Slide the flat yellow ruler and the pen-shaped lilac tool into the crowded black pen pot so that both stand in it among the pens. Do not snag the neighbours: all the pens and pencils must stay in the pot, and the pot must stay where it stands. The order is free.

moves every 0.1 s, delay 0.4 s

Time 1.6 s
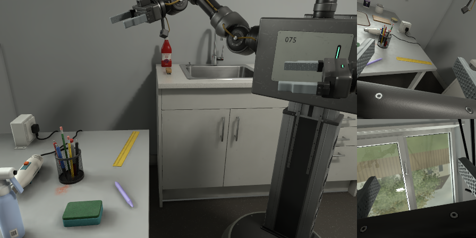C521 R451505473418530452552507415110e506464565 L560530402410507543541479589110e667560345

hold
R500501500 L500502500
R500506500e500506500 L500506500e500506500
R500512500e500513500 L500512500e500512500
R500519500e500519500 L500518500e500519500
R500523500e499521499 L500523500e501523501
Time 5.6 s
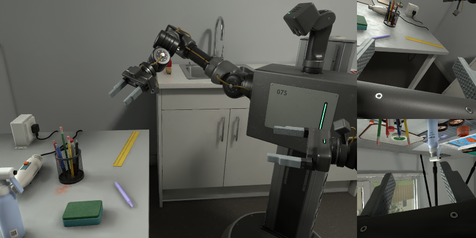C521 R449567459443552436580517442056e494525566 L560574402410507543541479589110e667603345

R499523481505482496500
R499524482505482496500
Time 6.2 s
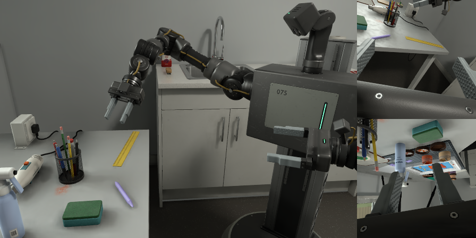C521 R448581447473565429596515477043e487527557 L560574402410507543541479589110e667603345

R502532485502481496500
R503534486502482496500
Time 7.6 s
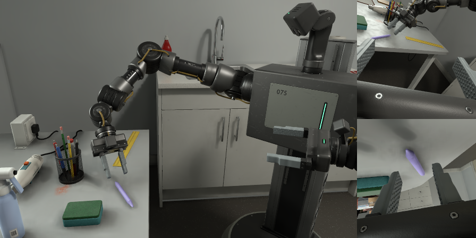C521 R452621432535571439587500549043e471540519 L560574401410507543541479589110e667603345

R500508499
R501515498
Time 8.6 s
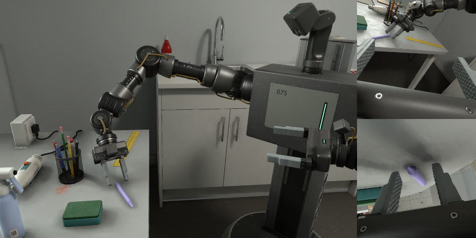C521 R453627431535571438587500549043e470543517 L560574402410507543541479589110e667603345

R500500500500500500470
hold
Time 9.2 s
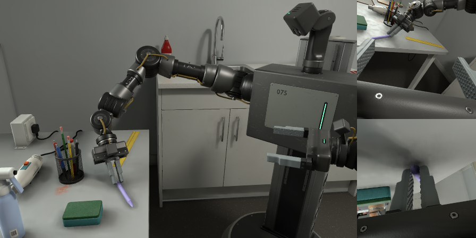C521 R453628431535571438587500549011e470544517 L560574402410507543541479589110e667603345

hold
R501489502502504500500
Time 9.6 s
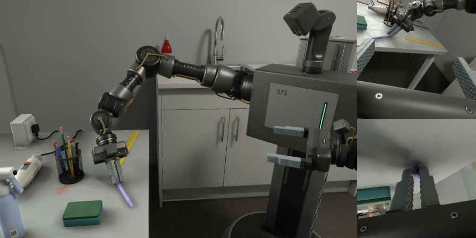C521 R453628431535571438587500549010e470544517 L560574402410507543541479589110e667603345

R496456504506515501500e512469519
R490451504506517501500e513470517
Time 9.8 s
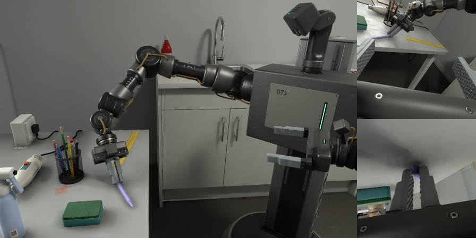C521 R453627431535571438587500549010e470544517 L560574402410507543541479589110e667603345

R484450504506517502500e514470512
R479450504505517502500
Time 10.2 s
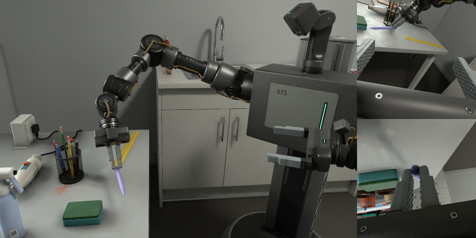C521 R452612433522576438595498531010e473533523 L560574402410507543541479589110e667603345

R470452503504517502500
R468454503503517502500
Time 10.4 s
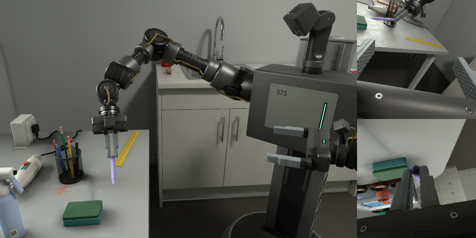C521 R448602433513578439598498519010e476527526 L560574402410507543541479589110e667603345

R467456503502518502500
R465458502502518502500
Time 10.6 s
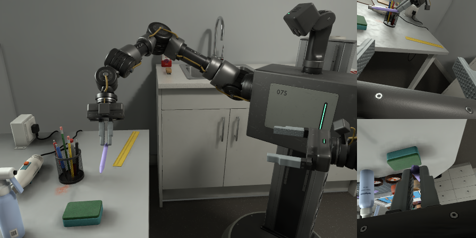C521 R444595434507580440599499510010e479522527 L560574402410507543541479589110e667603345

R464459502501518503500
R465462502501519503500
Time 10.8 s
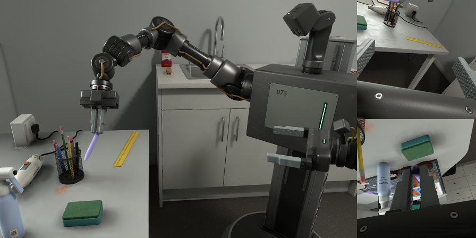C521 R436582435497582442600500495010e481516525 L560574402410507543541479589110e667603345

R466466502500519504500
R469471502500518504500
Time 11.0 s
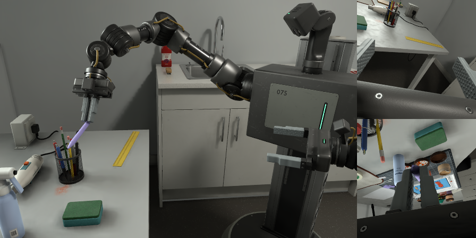C521 R430573436489582444598501482010e484512523 L560574402410507543541479589110e667603345

R471476502499519504500
R474482502498519504500
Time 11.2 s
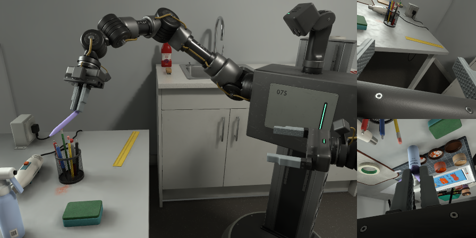C521 R424567436483582446596502473010e486509518 L560574402410507543541479589110e667603345

R478487502497518504500
R484494502497517504500
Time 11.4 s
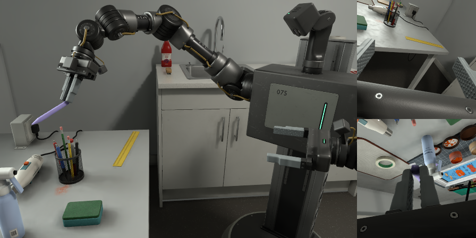C521 R415558436472582450590505457010e488506513 L560574402410507543541479589110e667603345

R490499502496519503500
R495501501487528494500
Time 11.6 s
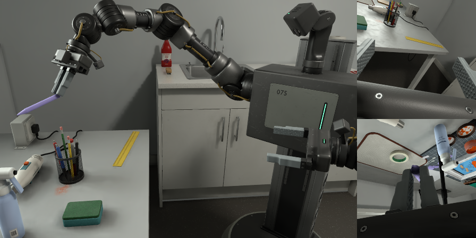C521 R410554437463581454584507446010e489505509 L560574402410507543541479589110e667603345

R498500500477538484500
R499500501471543479500e490512502
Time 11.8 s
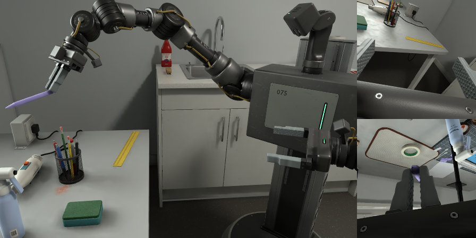C521 R405551437456579457576508436010e489505506 L560574402410507543541479589110e667603345

R500500500470544478500
R500501500470543478500
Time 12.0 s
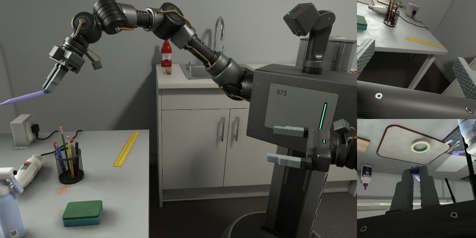C521 R404552438449577461566506425010e489505505 L560574402410507543541479589110e667603345

R501500499470543478500
R501500500470544478500
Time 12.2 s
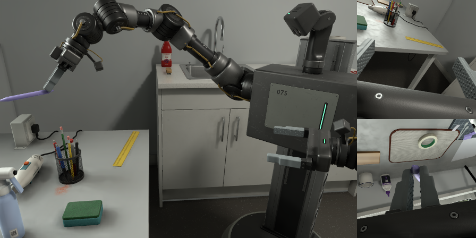C521 R403551437448576462541482410010e488506506 L560574402410507543541479589110e667603344

R500499500470544478500
R500500500470544477500
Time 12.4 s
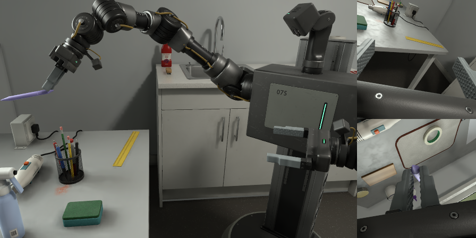C521 R403552438448576461508459409010e486509506 L560574402410507543541479589110e667603344

R500500500470544478500
R501500500470544478500
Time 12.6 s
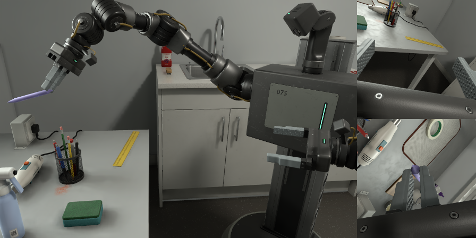C521 R404552437448576461474442423010e485511506 L560574402410507543541479589110e667603344

R500499500470544478500
R500500500470544478500
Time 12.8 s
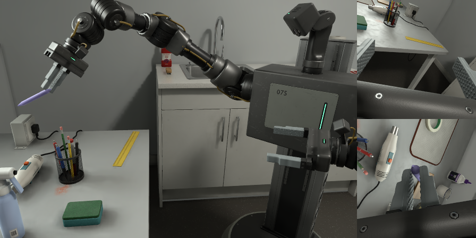C521 R403552437448576462443435449010e484512506 L560574402410507543541479589110e667603344

R500500500470544478500
R500500500469544478500e498503501
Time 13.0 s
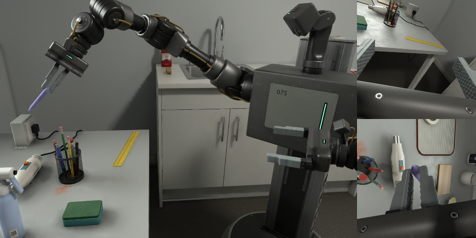C521 R404552437448576462423439484010e482514506 L560574402410507543541479589110e667603344

R500499500471541479500
R501499500481527486500
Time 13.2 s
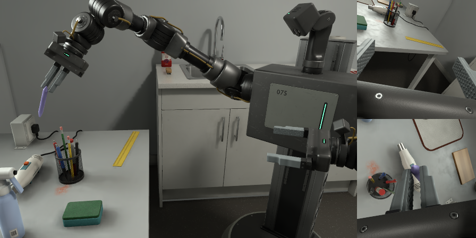C521 R403551437448576462415452521010e482516505 L560574402410507543541479589110e667603344

hold
hold
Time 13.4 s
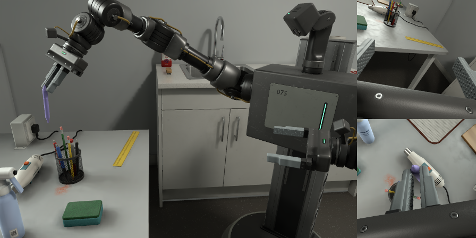C521 R404552437448576462421474555010e481517505 L560574402410507543541479589110e667603344

hold
R501512501500499499500
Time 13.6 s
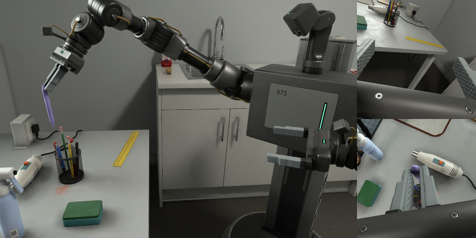C521 R403551437448576461438497578010e481517505 L560574402410507543541479589110e667603344

R502525501499499498500
R502534502
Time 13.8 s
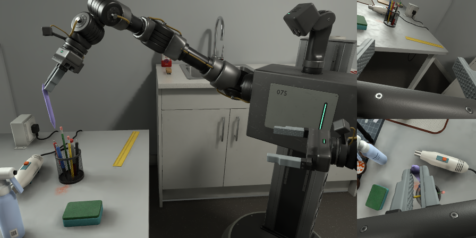C521 R404551437448576461441501580010e480518505 L560574402410507543541479589110e667603344

R502535502499499499500
R503534502
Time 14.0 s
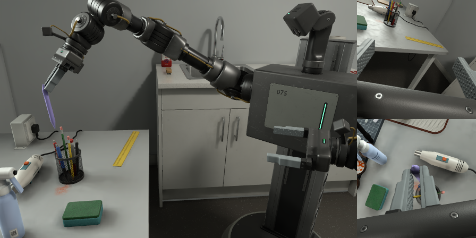C521 R404552437448576461440500580010e480518505 L560574402410507543541479589110e667603344

R503533502
R503532502e495511513
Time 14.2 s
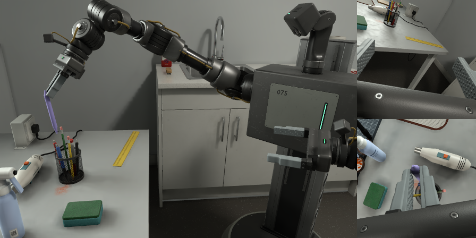C521 R404558438450577461440502580010e479520507 L560574401410507543541479589110e667603344

R503531502e497507511
R503529502e497506508
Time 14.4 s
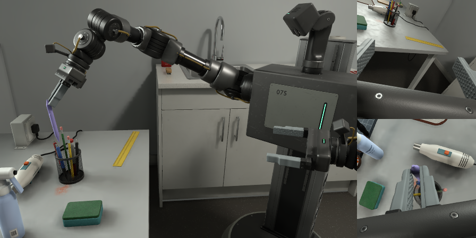C521 R404565438450577460440502580010e477524511 L560574402410507543541479589110e667603344

R503528502e497508508
R502527502e498506507
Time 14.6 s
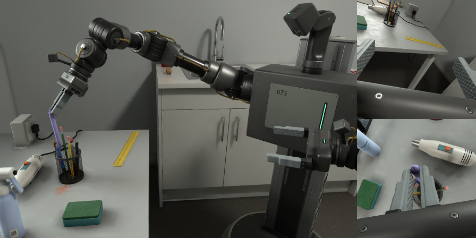C521 R405572438450577460440502580010e475528514 L560574402410507543541479589110e667603344

R502526502e498506505
R502524501
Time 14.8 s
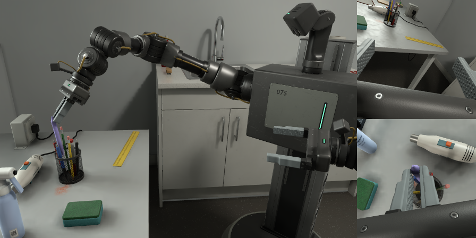C521 R405578439450577460440502580010e474529517 L560574402410507543541479589110e667603345

R502522501
R502518501
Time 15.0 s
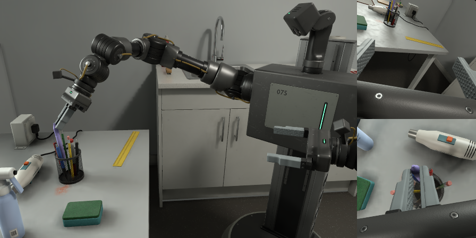C521 R406583439450577460440502580010e474531518 L560574402410507543541479589110e667603345

R501514501
R501507501
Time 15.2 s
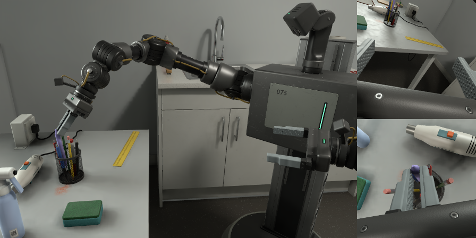C521 R406589439450577460439502580010e473532519 L560574402410507543541479589110e667603345

hold
hold
